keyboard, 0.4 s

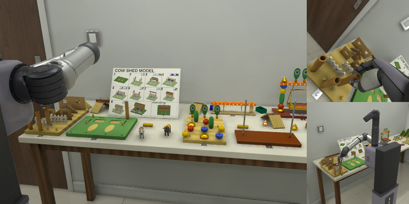R -527 383 1129, 0 100 -1, 19 1 98, 11, tips 13 28 104, 20 51 105, 5 51 105, -8 35 48. Base. Camera 1296, -1 32 95, 100 3 0

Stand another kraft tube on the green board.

> d55 r28 w41 i1 x11 index 0 -1 -1 ring 0 1 -1
